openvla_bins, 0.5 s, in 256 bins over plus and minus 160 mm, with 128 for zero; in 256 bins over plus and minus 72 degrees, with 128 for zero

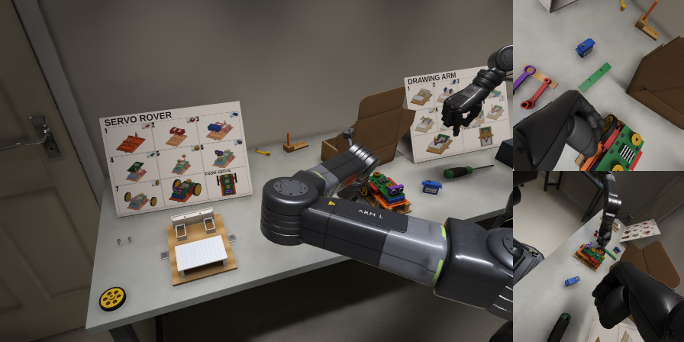R 596 -116 968, 4 82 57, -96 20 -22, 0, tips 21 44 80, 17 49 125, 6 44 75, -10 40 66, -22 38 59. L 313 51 981, 71 24 66, 70 -40 -60, 0, tips 21 -44 80, 17 -48 125, 6 -43 74, -10 -40 66, -22 -39 60. Base. Camera 667, -4 -82 -57

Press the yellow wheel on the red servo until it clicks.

126 128 127 128 128 128 0 128 128 128 128 128 128 128 128 128 128 128 128 128 128 128 141 128 133 129 128 128 0 128 128 128 128 129 128 128 128 128 128 128 128 128 128 128 128 128 128
